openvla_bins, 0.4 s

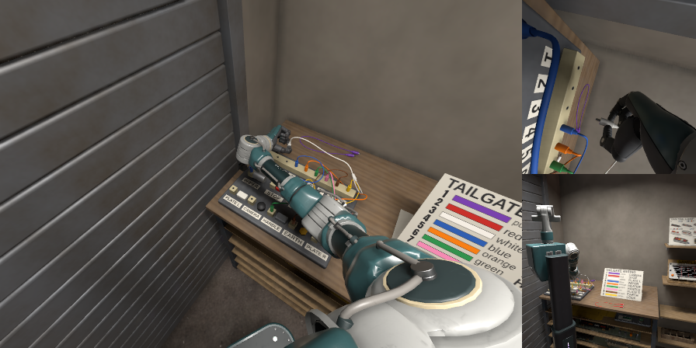R 116 -107 843, 88 21 42, -11 -79 61, 0, tips 19 35 106, 19 56 107, 7 45 63, -10 42 56, -22 42 51. Base. Head -25 52. Camera 1594, 0 -61 -79

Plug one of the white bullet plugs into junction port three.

128 128 129 128 128 128 0 128 128 128 128 128 128 128 128 128 128 128 128 128 128 128 128 128 128 128 128
